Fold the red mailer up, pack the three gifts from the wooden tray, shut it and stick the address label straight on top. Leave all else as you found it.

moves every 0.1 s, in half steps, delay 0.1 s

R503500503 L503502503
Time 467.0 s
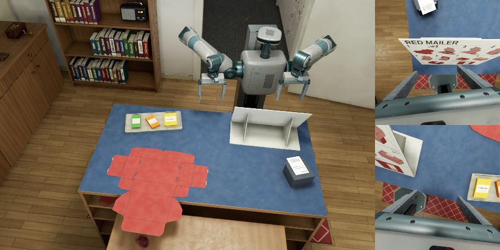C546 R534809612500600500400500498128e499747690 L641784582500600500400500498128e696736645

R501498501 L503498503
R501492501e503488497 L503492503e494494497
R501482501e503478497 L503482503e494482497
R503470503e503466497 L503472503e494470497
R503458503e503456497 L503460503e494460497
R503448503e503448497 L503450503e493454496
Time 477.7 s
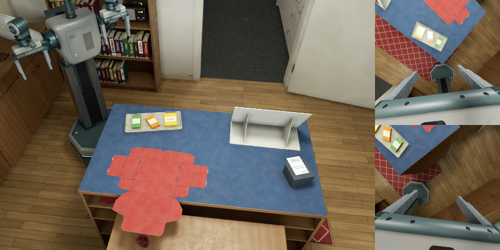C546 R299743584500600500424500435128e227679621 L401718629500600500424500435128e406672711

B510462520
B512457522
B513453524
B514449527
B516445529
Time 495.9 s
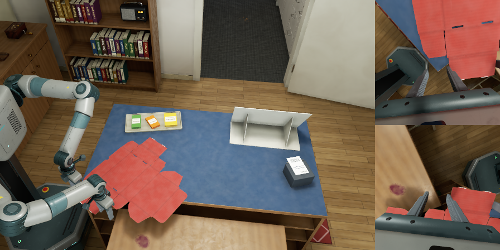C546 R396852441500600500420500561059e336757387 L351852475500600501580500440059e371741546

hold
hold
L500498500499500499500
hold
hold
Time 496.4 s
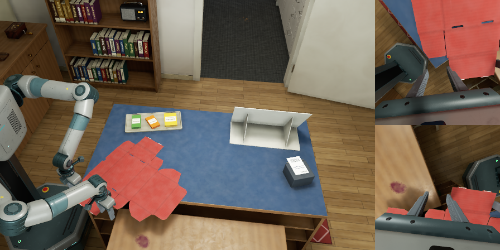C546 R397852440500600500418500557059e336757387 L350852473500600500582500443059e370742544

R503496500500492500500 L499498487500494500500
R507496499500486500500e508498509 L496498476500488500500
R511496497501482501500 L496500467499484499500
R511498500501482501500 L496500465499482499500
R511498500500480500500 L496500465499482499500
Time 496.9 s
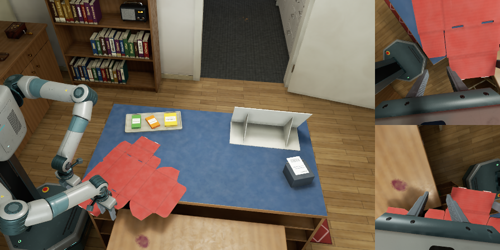C546 R399852439500600500414500551059e336757388 L350852468500600500586500449059e369743541

R511498503500480500500 L496500465500480500500
R511498503500480500500 L499500467499482499500
R511498506500480500500 L499500467499482499500
R511498506500480500500 L500498469499482499500
R513496507500480500500 L502498467499480499500
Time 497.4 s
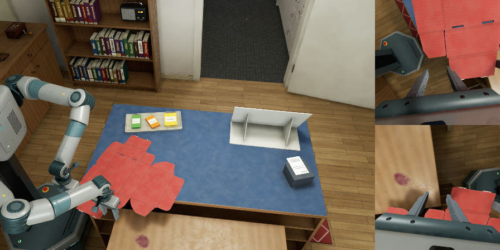C546 R402853439500600500407501537059e338757390 L349852460500600500593500463059e366745533

R513496507501480501500 L503498469499480499500
R511496509501482501500 L505498470499482499500
R510498510500482500500 L503498472499482499500
R510496513500480500500 L505498473500482500500
R511496514500480500500 L506498475500480500500
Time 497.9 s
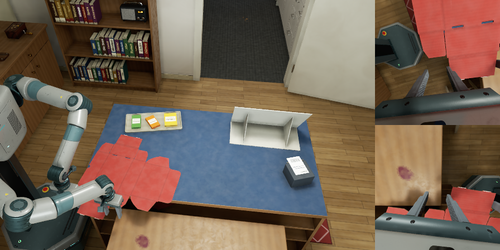C546 R405853440500600500403500525059e339758391 L350852454500600500597500476059e364746529

R510496513500482500500 L507498476499482499500
R508498511500484500500 L507498482499484499500
R504498510501488501500 L504498484499488499500e497518491
R501498510500492503500 L503498492
R499496507 L500498497
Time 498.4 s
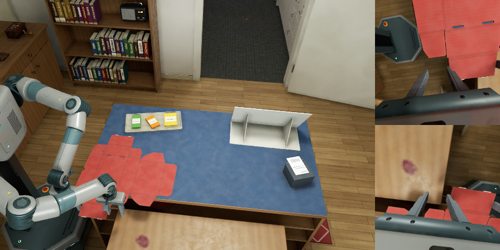C546 R407852442500600500401500513059e341758394 L351852449500600501599501488059e363748525

R503492503 L496494501e503512503
R507482501500500500500 L489484503e504508507
R511462500 L484464504
R511446500 L487444510
R507452501 L511430531500504500500
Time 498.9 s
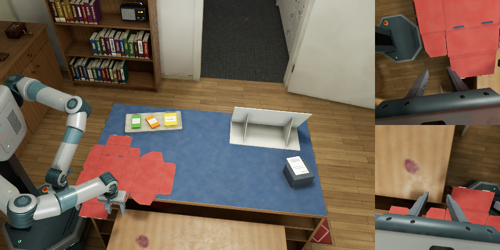C546 R409848442500600500401500512059e342756395 L350847449500600500599500488060e363747526

R501470501 L537430561500508500500
L563450590500514500500
R497490503 L577472607500518500503
R480466508503498497500 L582490616500522500500
R457440516511496494500 L583498617501522501503
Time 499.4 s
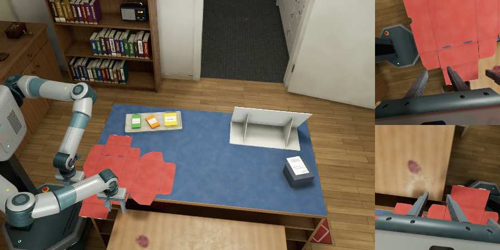C546 R409843442500600500401500511059e341754394 L362838466500600500598499478063e370740546

R425434537531492483500e427478414 L581500617501522501500
R400452558553486477500 L581502617501522501503e520506609
R386478575567482468500 L582502616501522499500
R380498586574478467500 L585502616501520499500
R380512592577478464500 L585506616501520499500
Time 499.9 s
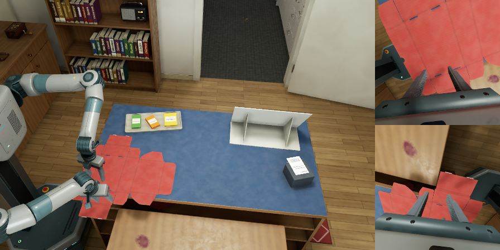C546 R390835454516592535401516504059e320756372 L380839491500600500593500463069e375740570

R383514592577478467497 L582514613500518500500
R393512585573480468500 L561532588
R402510577565482470500 L537552558
R412510567557486472500 L518560530
R424510557550488477500e434580489 L508548514
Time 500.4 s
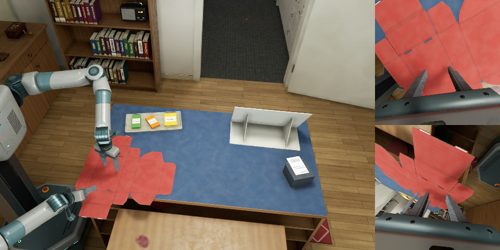C546 R370838470525562574406535502056e299772361 L393845507500600500589500455069e375745584

R434510550544490479500e443584499 L503532506
R441508549540490481500e449586505 L500520503
R440508547537490483500e445598512 L499516504
R439508549531492483500e446594516
R442508543524494488500
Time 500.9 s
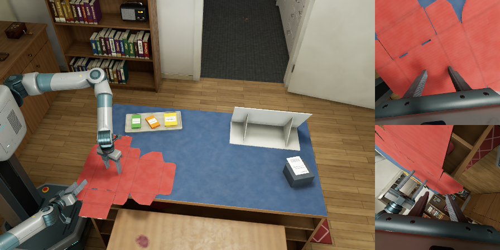C546 R354840482525531592412548508056e283793360 L394851508500600500589500455069e376750585

R460504531
hold
hold
hold
hold
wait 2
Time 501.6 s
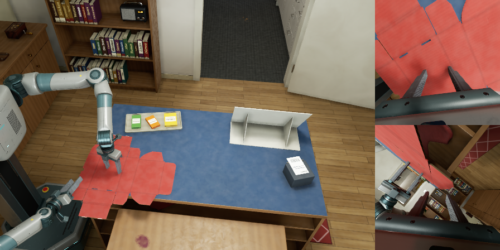C546 R350841485525524594414550510056e279798362 L394851508500600500589500455069e376750584

R500498506
hold
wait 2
R499528504
R500556506
R510562504
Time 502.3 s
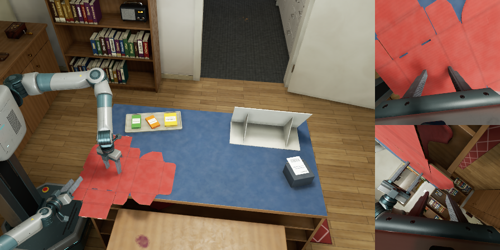C546 R350843486525524594414550510056e279801363 L394851508500600500589500455069e376750584

R518544502
R520516500
R514496500500500500492
R508476500
R507464501500502500487
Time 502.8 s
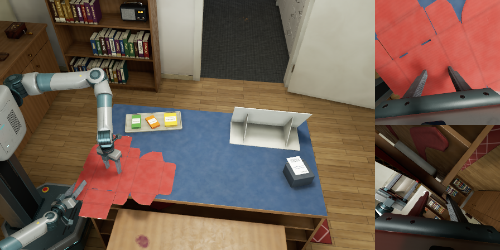C546 R353850486524524594414550510049e280806365 L394851508500600500589500455069e376750584

R511458500500502503500
R516456502500502508487 L496504501
R524458502497502517500
R531462500493506524492
R537472500487508535500
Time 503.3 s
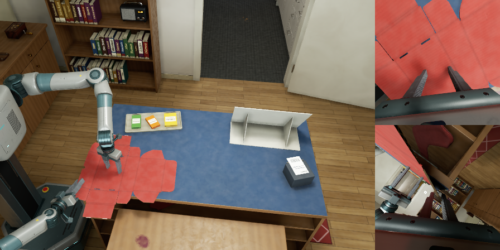C546 R355843485524526594412546510025e283800363 L394851508500600500589500455068e376750584

R538478499481510544492e579414498
R538484499477510553500e583420508
R537492498472508560500e586426517
R537498495471508565500
R535504493469504569500
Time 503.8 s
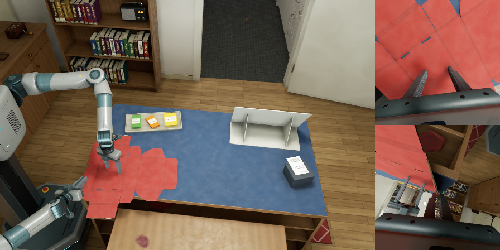C546 R362838485516544588402516510012e299783363 L394851508500600500589500455069e376750584

R535512493471502576494
R537520492481500580494
R533530490491500585495 L499500501
R527540490498500583495 L501482504
R520546492499500579495 L503458506500498500495e497472508
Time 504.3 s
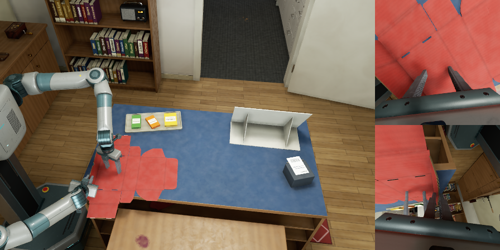C546 R371835485485554582408461508010e322778376 L393851508500600500590500455069e376750584

R507548493496500565500 L506424509496488507500e494458523
R508520500498500544495 L505402514491474517490
R501512501497500525500e527506530 L512396530484454532500
L519402543480436542496
R496506501500500503500 L530420563475426549500
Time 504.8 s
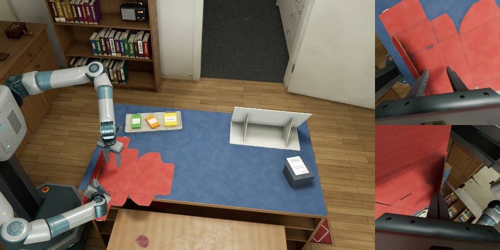C546 R374841483465543583429430507003e329783385 L396835511489599493596509472055e374743594

R496504499507500499500 L537436575474422551496
R494500497514500497500 L544456588473422552500
R494498494518500496500 L547468594473422552496
R494498494520502497500 L548478598474422551500
R496498496517502497500 L548480598474422551496
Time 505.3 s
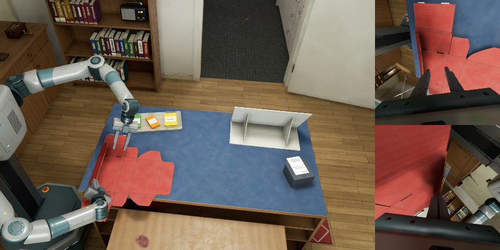C546 R374841483465538585429429503002e328785384 L404824526467588465590540517047e370749613

L548480598474424551500
L550484597474424551496e464550572
R496502501503500500500 L553500591474422551500e461554566
L554524581475424549496e461560555
L550554557477430545500e473572535
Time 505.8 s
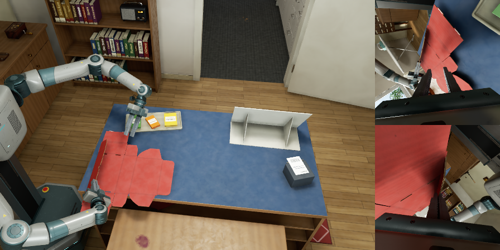C546 R374840482466532588429430498002e326788384 L416821548470562428542577549035e359763634

L542578534481442538497
L531582509487462524500
L520570497494480511500
L510544493
hold
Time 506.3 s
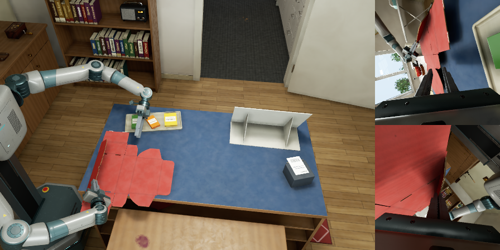C546 R374840482466532588429430498002e326788384 L424834554484548414508588548032e357774635

L500506497
hold
hold
L497498500
L493506490497500500500
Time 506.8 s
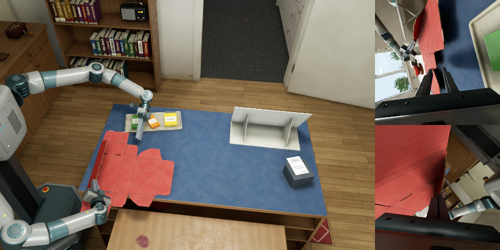C546 R374840482466532588429430498002e326788384 L424838553485549414507587548032e357776634

L489520472494498500500
L484530440490498501500
L486528408484498501500
L484520389480500503500
L486514388479500504500
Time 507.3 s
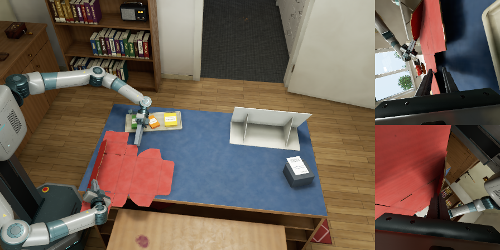C546 R374840482466532588429430498002e326788384 L422843540485541410506591541032e358783630

L487508398479502498497
L487502407480508486497e518536444
L490488426479516467492e515528449
L489472455477526445500
L486464477475536432492
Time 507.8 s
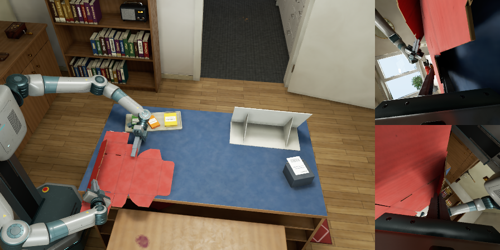C546 R374840482466532589429430498003e326788384 L420843523482530406518595527023e361790621

L482458490478542432500
L480462494485540442495
L480466497491532456500
L484476498496520470500
hold
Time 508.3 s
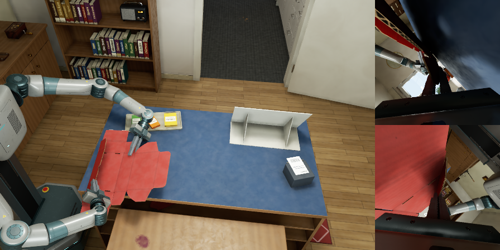C546 R373840482466530589428430496003e326789384 L417836521470529409561579504011e363790616

L493494499500506494495
L493496499501502499495
hold
hold
hold
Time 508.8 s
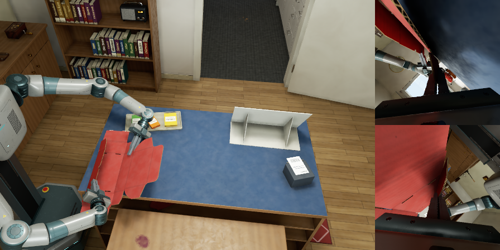C546 R374840482466531589429430497002e326788384 L416835521469529410563578503005e363790616

hold
L500500500500502497500
hold
hold
R496504501 L497498500
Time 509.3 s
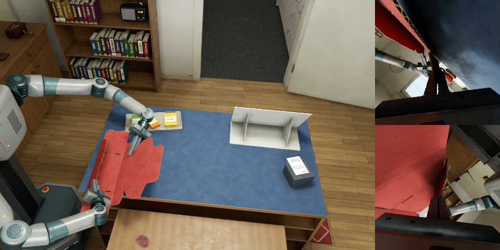C546 R374840482466531589429430498002e326788384 L416835520468529410563578503005e363790615

hold
hold
hold
hold
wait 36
L494496500500502489500
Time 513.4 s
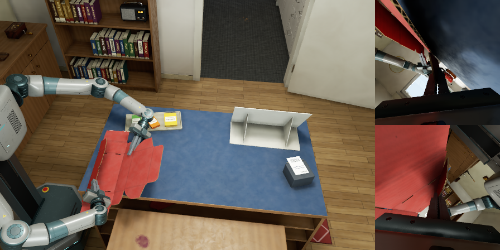C546 R374840482466531589429430498002e326788384 L416835521468529410563578503005e363790615

L490494501498504469500
L484492501496506453500
L482492501495508446500
L484492501495506455500
L489496500498504472500
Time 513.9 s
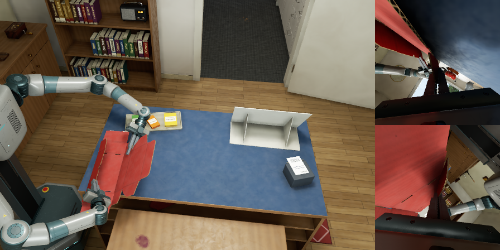C546 R374840482466531589429430498002e326788384 L414834521473534410580560499005e361789622

hold
hold
hold
L499498499503498509500
L499498499504498518500
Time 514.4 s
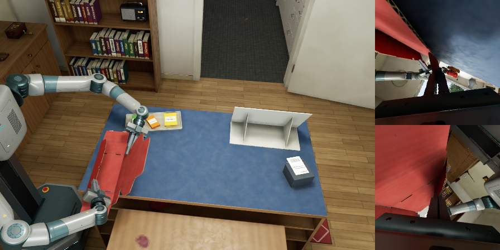C546 R374840482466532589429430498002e326788384 L414834521475535410584554498004e359789624

L499498499503498517500
L497498500501498510500
hold
hold
hold
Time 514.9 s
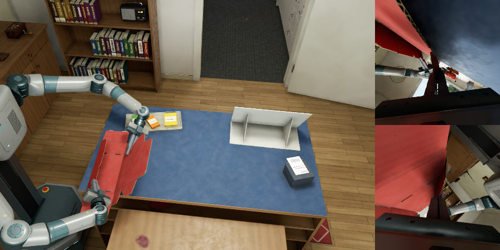C546 R374840482466531589429430497002e326788384 L414834521473534410579561500004e360789623

hold
R487496501495504474500 L489496500496504470500e494494517
R477492503491508450500 L480496500494508445500e480496539
R469490505484510429500 L473500504488508428500
R463492508478508423500 L470510507485508431500
R465500509474506425500 L474522511480506439500
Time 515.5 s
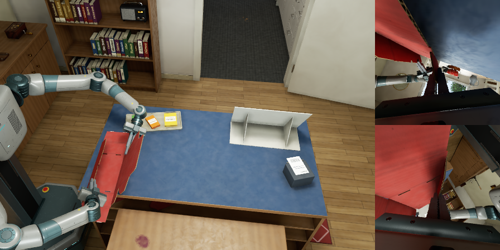C546 R371838482477542588415447503003e320784376 L412833521479536409591541495004e357788629

R469506511474504430500 L479528510479504447500
R473510510478502440500e473452473 L484528510482502462500
R476510507484500449513e482460481 L489522506486500474500
R484512504489500466500e492470489 L496514501
Re500486497 L499508501
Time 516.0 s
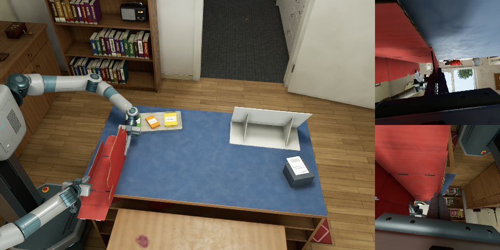C546 R365838484507562578401497512016e310771367 L407839523488529405599505489004e348799636

R497496503
R494496494500500497500
R486498455510498493500
R478502412520496489500
R476506378531496489500
